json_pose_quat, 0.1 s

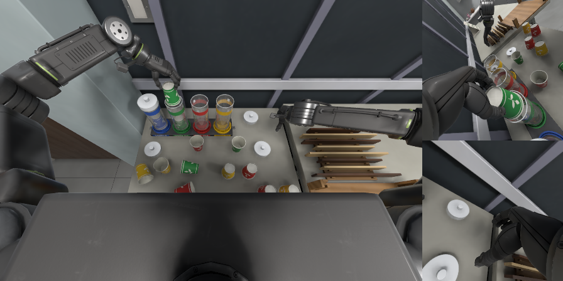R 479 -303 124, 0 0 -100, 95 -30 0, 74, tips 13 -4 105, 17 83 105, 3 83 105, -11 84 102, -23 83 88. L 549 165 257, 0 0 -100, -5 100 0, 43, tips 13 -12 105, 18 -67 106, 3 -68 105, -10 -62 102, -23 -63 92. Base. Head 0 63. Camera 117 -1 648, 45 0 -89, 0 -100 0
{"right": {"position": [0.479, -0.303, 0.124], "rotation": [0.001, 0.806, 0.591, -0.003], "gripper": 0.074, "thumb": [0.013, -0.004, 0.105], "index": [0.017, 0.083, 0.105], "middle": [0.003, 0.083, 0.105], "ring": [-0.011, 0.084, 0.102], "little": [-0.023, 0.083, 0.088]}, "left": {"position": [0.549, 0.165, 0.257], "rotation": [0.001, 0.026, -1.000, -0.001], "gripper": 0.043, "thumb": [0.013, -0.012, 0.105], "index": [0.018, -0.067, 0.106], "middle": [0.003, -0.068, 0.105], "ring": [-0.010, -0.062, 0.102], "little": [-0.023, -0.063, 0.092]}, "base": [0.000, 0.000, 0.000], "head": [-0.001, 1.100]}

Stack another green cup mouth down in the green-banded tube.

{"right": {"gripper": 0.075, "thumb": [0.013, -0.005, 0.105], "little": [-0.023, 0.083, 0.089]}, "left": {"position": [0.548, 0.164, 0.222], "rotation": [0.000, 0.026, -1.000, -0.002], "gripper": 0.028, "thumb": [0.013, -0.015, 0.104], "index": [0.018, -0.064, 0.105], "middle": [0.003, -0.067, 0.105], "little": [-0.023, -0.064, 0.092]}, "head": [-0.001, 1.098]}
